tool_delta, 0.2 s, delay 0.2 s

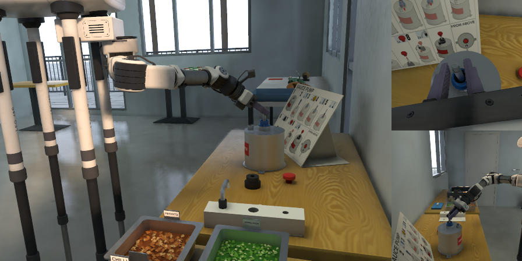R 245 254 1250, 78 61 13, 16 1 -99, 24. Base. Camera 467, -1 25 97, 100 5 0

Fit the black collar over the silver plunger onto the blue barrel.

R498518457503487497500 B500500500
